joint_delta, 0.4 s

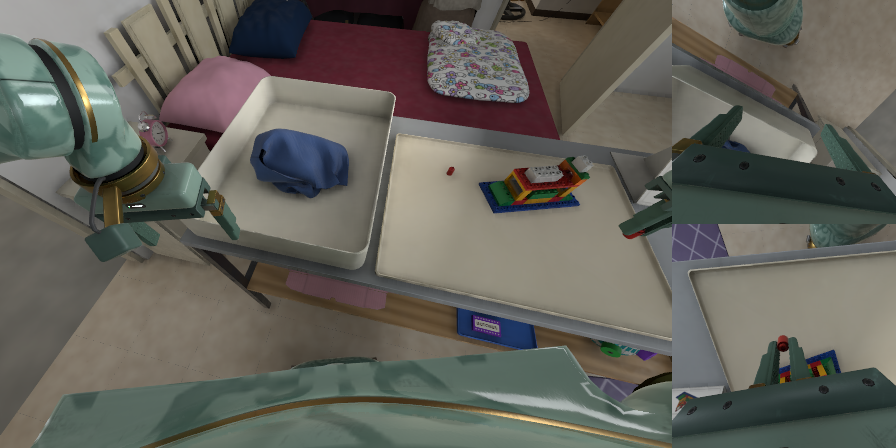R joints -36 72 57 116 131 -131 68, 326 -521 164, -2 0 -100, 16 99 0, 14. L joints 95 53 -76 138 137 -123 127, 357 193 195, 0 0 -100, 0 100 0, 110. Torso joints 254. Base. Camera 169 -6 512, 51 -4 -86, -8 -100 0

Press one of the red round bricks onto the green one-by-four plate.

R540718332276453748267493 L500500500500500500499500 B500500500
